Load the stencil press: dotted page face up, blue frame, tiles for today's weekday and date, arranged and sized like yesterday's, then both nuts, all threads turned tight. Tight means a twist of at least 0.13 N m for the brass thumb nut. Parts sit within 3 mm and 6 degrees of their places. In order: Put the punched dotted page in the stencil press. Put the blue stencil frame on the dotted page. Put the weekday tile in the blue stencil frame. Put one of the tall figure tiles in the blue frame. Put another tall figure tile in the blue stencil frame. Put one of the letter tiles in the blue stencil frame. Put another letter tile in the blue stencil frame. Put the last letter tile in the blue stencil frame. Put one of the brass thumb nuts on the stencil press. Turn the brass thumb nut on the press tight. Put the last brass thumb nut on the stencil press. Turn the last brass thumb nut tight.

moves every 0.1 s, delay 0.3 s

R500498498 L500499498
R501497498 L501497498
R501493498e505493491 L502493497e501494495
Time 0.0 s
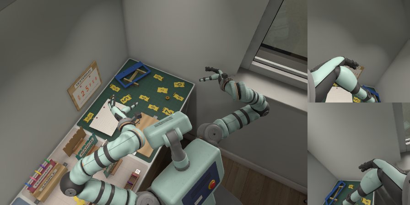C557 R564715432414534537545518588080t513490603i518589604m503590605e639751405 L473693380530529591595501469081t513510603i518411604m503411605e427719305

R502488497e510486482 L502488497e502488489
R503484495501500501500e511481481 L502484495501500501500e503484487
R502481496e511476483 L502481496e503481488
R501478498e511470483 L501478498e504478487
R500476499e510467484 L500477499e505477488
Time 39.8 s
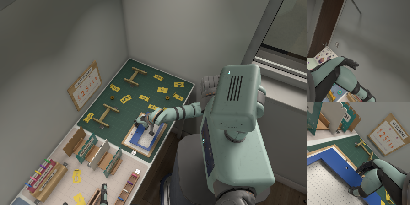C557 R485789400499600499412499547036t512515604i521563605m505564605e575760414 L458652279455528585588501547081t513510603i518411604m503411605e543668201

hold
R501498501
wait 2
R498498500
R495498500
R490498500501501499500t503520496i498490498m500490497
R487498499501502499500
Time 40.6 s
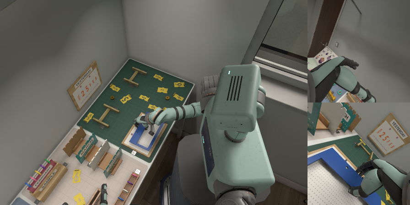C557 R485789400499600499412499547036t512515604i521563605m505564605e575760415 L458652279455528585588501547081t513510603i518411604m503411605e543668201

R488498498501502500500
R491499499
R495501500
R499503501
R501503501
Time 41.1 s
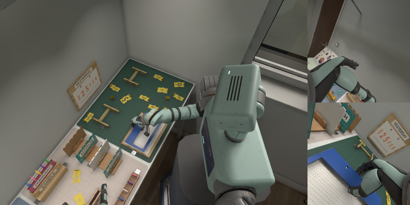C557 R479789399500600501413499549036t513514604i520563605m506563605e569762412 L458652279455528585588501547081t513510603i518411604m503411605e543668201

hold
R501500500
hold
hold
hold
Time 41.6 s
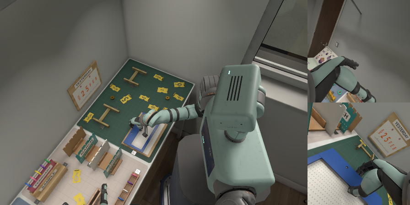C557 R477791399499600501413499549036t513514605i520563605m506563605e567762412 L458652279455528585588501547081t513510603i518411604m503411605e543668201

R501499501
R501501501
R501501500
R501501500t501515497i500493499m499493499
Rt500505500i500497500m500498500
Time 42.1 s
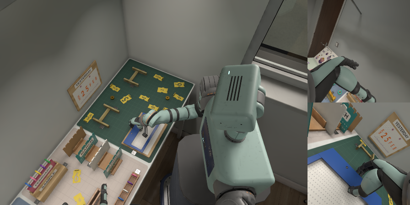C557 R477791399499600501413499549036t513514605i520563605m506563605e567762412 L458652279455528585588501547081t513510603i518411604m503411605e543668201

Rt500499500i500501500m500501500
Rt500498500
Rt500498500i500502500m500502500
Rt500498500i500502500m500502500
Rt500494500i500506500m500506500
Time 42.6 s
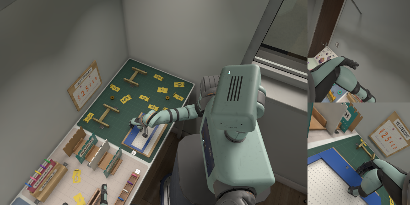C557 R477792399500600501413499549038t513513605i520564606m506564606e568762412 L458652279455528585588501547081t513510603i518411604m503411605e543668201

Rt500493500i500505500m500505500
Ri500503500m500503500
Rt500494500
hold
hold
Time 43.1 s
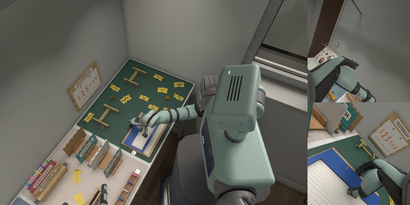C557 R477792399500600501413499549046t513511605i520570605m506570605e567762412 L458652279455528585588501547081t513510603i518411604m503411605e543668201

R501498501t500499500
R501496501
R502494500t500502500e499500501
R506492498e502500499
R510492495499500499500t500503500e505501496
R513495493
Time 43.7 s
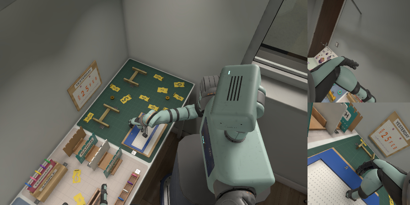C557 R477792399500600501413499549052t513506605i520570605m506570605e568762412 L458652279455528585588501547081t513510603i518411604m503411605e543668201

R514499493t500501500
R510503496
R505505498
R502505500
R501504501
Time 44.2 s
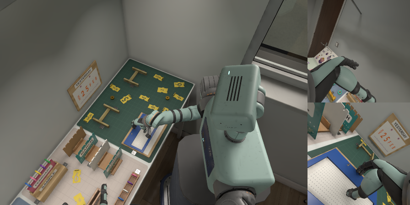C557 R483789396501600500413500549049t513508605i520570605m506570605e571762410 L458652279455528585588501547081t513510603i518411604m503411605e543668201

hold
hold
hold
R500501501
R500497502
